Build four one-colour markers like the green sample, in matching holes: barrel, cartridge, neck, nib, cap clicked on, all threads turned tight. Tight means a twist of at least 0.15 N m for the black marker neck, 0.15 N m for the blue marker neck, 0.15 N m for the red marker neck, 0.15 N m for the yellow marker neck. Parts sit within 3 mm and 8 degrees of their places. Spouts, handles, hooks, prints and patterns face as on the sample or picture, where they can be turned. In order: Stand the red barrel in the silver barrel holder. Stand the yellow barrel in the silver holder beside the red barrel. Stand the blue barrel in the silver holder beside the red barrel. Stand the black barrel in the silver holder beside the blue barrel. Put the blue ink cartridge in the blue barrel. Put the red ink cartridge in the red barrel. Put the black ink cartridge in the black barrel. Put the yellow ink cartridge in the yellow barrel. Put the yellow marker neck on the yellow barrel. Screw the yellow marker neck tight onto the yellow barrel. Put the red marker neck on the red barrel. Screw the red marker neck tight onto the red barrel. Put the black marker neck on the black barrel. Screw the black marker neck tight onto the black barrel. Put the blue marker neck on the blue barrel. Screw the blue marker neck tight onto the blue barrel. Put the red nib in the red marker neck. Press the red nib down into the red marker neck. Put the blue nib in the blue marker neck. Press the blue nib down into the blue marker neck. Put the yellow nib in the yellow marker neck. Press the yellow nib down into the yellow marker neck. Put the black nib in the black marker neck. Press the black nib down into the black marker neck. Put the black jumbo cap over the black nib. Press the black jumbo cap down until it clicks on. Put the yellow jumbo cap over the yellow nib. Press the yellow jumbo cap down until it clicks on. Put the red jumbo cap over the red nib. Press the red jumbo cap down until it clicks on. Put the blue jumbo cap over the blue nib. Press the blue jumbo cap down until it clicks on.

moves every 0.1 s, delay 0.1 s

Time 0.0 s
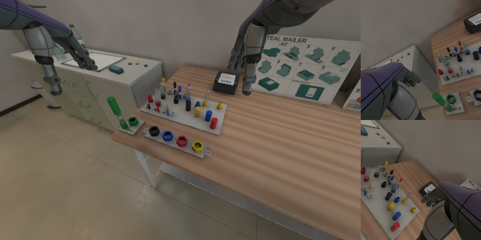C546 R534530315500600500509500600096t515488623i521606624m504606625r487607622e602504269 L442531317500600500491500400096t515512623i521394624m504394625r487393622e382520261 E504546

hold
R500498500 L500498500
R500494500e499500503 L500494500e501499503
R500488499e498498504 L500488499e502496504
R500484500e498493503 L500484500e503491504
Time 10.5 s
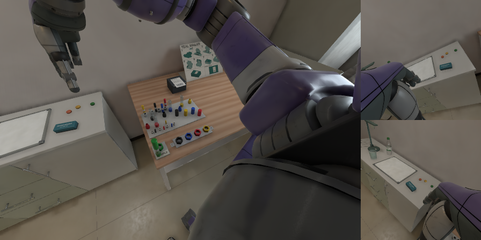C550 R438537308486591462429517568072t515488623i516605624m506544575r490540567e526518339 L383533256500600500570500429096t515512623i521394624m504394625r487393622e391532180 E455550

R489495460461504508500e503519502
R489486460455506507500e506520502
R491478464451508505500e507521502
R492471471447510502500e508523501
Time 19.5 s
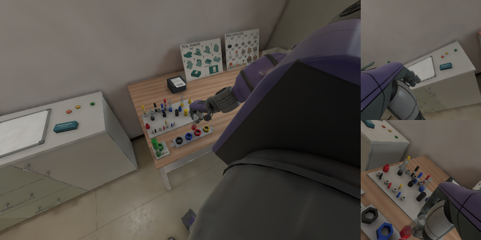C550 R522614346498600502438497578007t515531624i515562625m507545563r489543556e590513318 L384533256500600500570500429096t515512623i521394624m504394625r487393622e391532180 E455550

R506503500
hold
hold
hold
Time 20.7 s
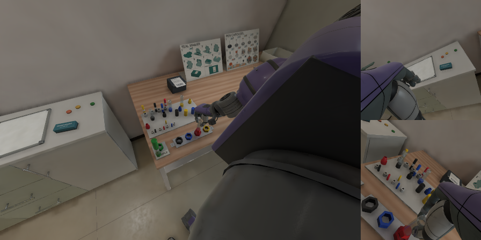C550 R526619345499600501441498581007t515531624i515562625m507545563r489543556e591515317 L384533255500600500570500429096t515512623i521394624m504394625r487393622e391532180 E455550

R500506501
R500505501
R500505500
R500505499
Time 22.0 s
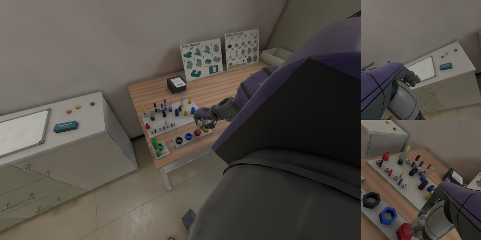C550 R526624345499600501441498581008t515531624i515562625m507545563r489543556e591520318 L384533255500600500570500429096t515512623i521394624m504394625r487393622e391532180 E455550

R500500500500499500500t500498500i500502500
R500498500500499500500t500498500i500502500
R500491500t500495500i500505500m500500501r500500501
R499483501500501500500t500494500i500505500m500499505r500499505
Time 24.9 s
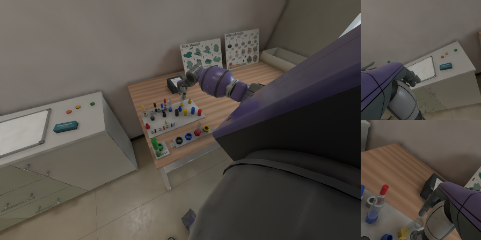C550 R504622402500600500456500590019t515523624i515570626m506544574r490540566e566566325 L384533255500600500570500429096t515512623i521394624m504394625r487393622e391532180 E455550

R500504500
hold
hold
Rt500503500i500497500
Rt500505500i500494500
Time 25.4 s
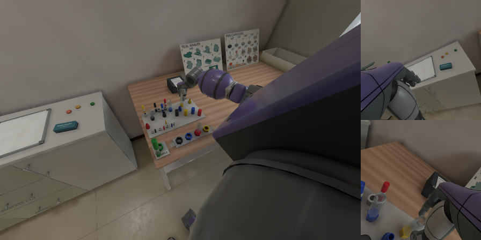C550 R505624402500600500456500590019t515523624i515570626m506544574r490540566e565567325 L384533255500600500570500429096t515512623i521394624m504394625r487393622e391532180 E455550

Rt500505500
Rt500505500i500494500
Rt500504500i500494500
Rt500504500i500494500
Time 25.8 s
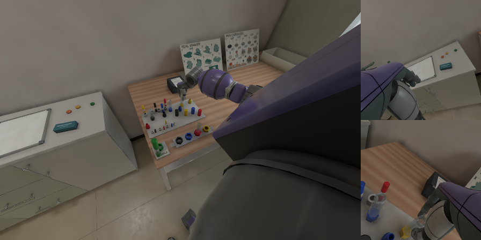C550 R505624402500600500456500590010t515529624i515564626m506544574r490540566e565567325 L384533255500600500570500429096t515512623i521394624m504394625r487393622e391532180 E455550

Rt500501499i500497499
Rt500506498i501493497m500500499r500500499
Rt501511497i502489496m500500497r500500497
Rt501514496i502488496
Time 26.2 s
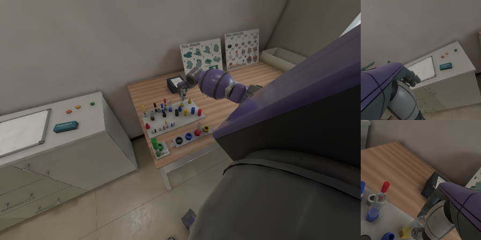C550 R505624402500600500456500590008t515529624i515561625m506544574r490540566e565566325 L384533255500600500570500429096t515512623i521394624m504394625r487393622e391532180 E455550

R500499500m500500497r500500497
R500491500500499500500m500500497r500500497
R500481499500498500500m500500497
R504474494500496500500m500500497r500500497
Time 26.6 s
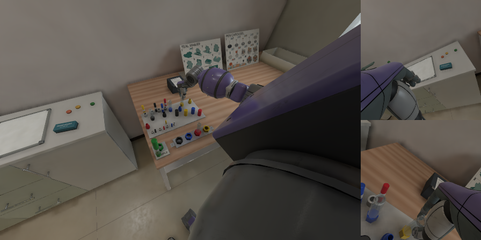C550 R504621402500600500455500589007t515530624i516561625m506544570r490540561e566566325 L384533255500600500570500429096t515512623i521394624m504394625r487393622e391532180 E455550

R510471487501495500500
R520476475501495500500t502512497m500500497r500501497e539467493
R527483464500495500500e546450490
R528491461500495500500e540434491
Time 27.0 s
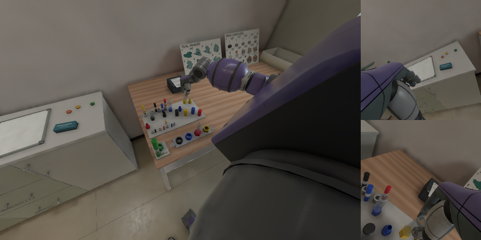C550 R511610394500600502449498586007t515530624i516561625m507544566r490541558e577556324 L384533256500600500570500429096t515512623i521394624m504394625r487393622e391532180 E455550

R525495462500495500500m500500497r500501498e523416496
R523498460499495501500
R528497458499495501500
R532498454498495500500
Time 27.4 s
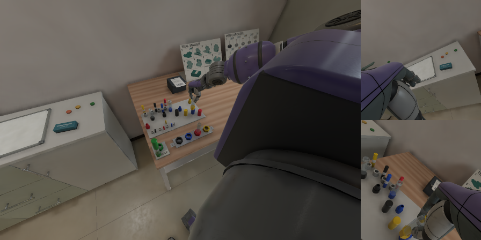C550 R522608377500600503443498582007t515530624i516561625m507544563r490542556e588522321 L384533255500600500570500429096t515512623i521394624m504394625r487393622e391532180 E455550

R535498453499495501500
R532504457499495501500
R527512462499495500500
R520517473499496500500
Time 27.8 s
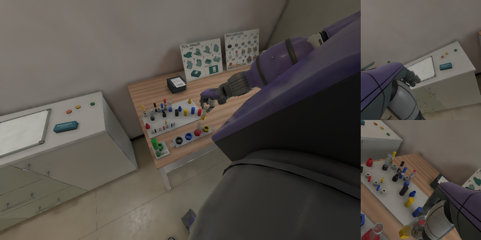C550 R535609358499600502437498577007t515530624i516561625m507544563r490542556e594508312 L384533255500600500570500429096t515512623i521394624m504394625r487393622e391532180 E455550

R510519486500497500500
R503515495500498499500
hold
hold
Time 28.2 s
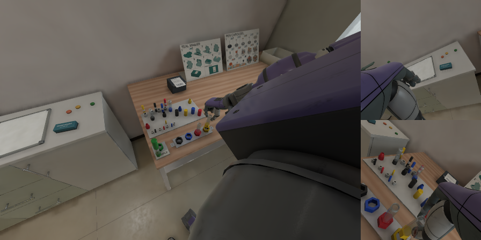C550 R539615351499600502434498575007t515530624i516561625m507544563r490542556e599512307 L384533255500600500570500429096t515512623i521394624m504394625r487393622e391532180 E455550

hold
R501501500
R500503501499499499500
R499505502498499498500
R499505501
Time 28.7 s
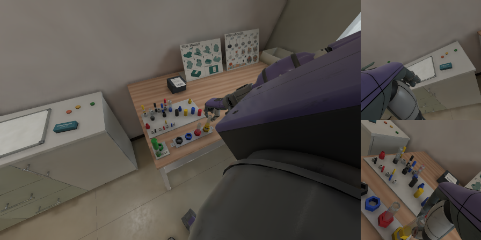C550 R539616352500600501433499574007t515530624i516561625m507544563r490542556e598512308 L384533255500600500570500429096t515512623i521394624m504394625r487393622e391532180 E455550

R500505500499500500500
R500505500
R500505500
R500505501
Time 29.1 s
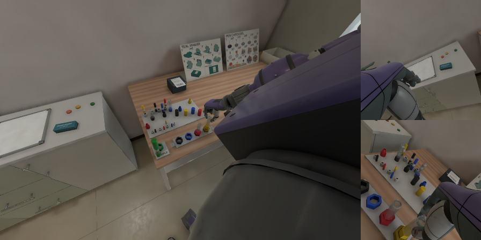C550 R539618352501600499433501574007t515530624i516561625m507544563r490542556e597513310 L384533255500600500570500429096t515512623i521394624m504394625r487393622e391532180 E455550

R500506500
R500506499
R500505500
R500505500
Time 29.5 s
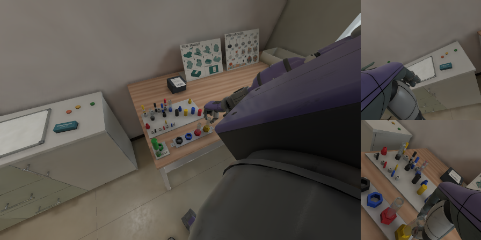C550 R539621352501600499433501574007t515530624i516561625m507544563r490542556e597516310 L384533255500600500570500429096t515512623i521394624m504394625r487393622e391532180 E455550

R500506500
R500506500
R500505500
hold
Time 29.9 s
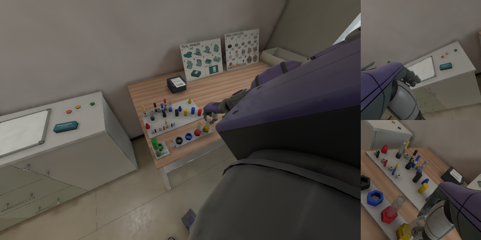C550 R539623352501600499433501574007t515530624i516561625m507544563r490542556e597518311 L384533255500600500570500429096t515512623i521394624m504394625r487393622e391532180 E455550

hold
Rt501512497m500501500r500501500
R500500500500499500500t501506499i501495499
Rt500499500i500501500m500499500r500499500
R500499500500499500500m500499500r500499500
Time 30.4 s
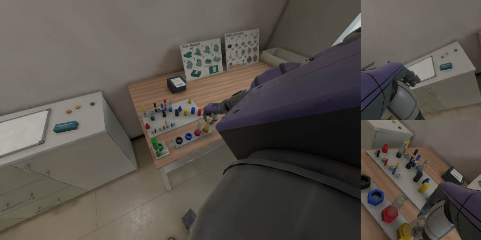C550 R539624352501600499433501574008t515530624i516561625m507545563r490543556e597518311 L384533255500600500570500429096t515512623i521394624m504394625r487393622e391532180 E455550

Rt500498500i500501500
R500500500500499500500t500498500i500502500
R500498500t500497500i500503500
R500490500500500500500t500495500i499507500m500501504r500499504
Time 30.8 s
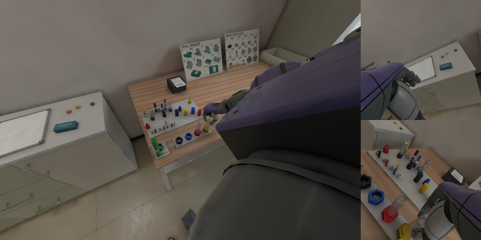C550 R539624352501600499432501573011t515528624i516563626m507544563r490542556e597518311 L384533255500600500570500429096t515512623i521394624m504394625r487393622e391532180 E455550

R499482501500502500500t500496500m500500506r500499505
R494476504500505500500t500498500m500501507r500498506
R487473509500507500500m500500503r500499506
R475480519500507500500m500500502
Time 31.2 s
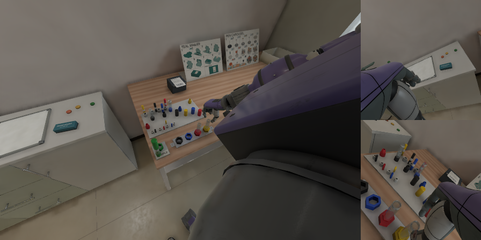C550 R538617353501600500434501575019t515523624i515570626m507544569r490541561e597513310 L384533255500600500570500429096t515512623i521394624m504394625r487393622e391532180 E455550

R463490527500506500500m499500502r500500503
R457497531500506500500
R456501532501507501500m500500502
R456502532501507501500m500500502
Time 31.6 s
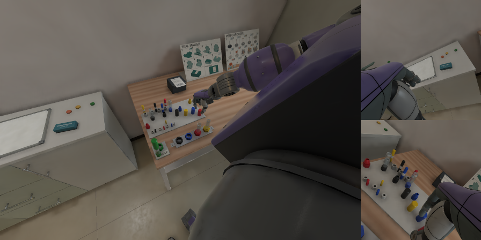C550 R524611363501600499442501581019t515523624i515570626m506544571r490540565e591517317 L384533255500600500570500429096t515512623i521394624m504394625r487393622e391532180 E455550

R457502532501507500500m500500502
R456502532501507500500m500500502
R455503532501507501500
R457504531501507501500e455545512
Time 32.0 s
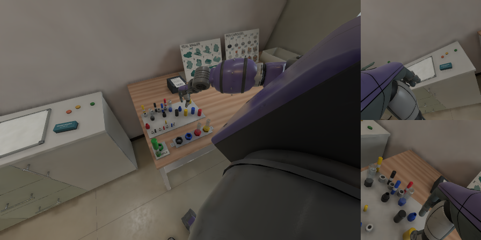C550 R505613377501600499451501587019t515523624i515570626m506544573r490540566e582546324 L384533255500600500570500429096t515512623i521394624m504394625r487393622e391532180 E455550

R460504528501507500500e453532512
R469504522502505500500
R479506515502504500500
R490503508
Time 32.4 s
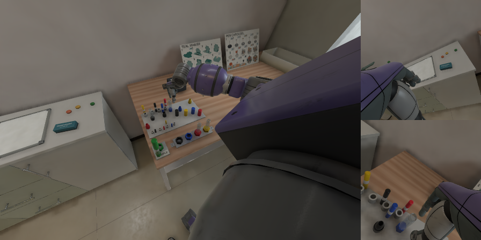C550 R489615388500600498459502591019t515523624i515570626m506544574r490540566e564561329 L384533255500600500570500429096t515512623i521394624m504394625r487393622e391532180 E455550

hold
hold
hold
R500507501
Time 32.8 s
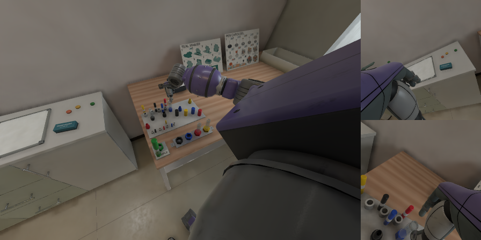C550 R486616391500600499461501592019t515523624i515570626m506544574r490540566e560563329 L384533255500600500570500429096t515512623i521394624m504394625r487393622e391532180 E455550

R499513501
R499515500
R500514500
R501511500
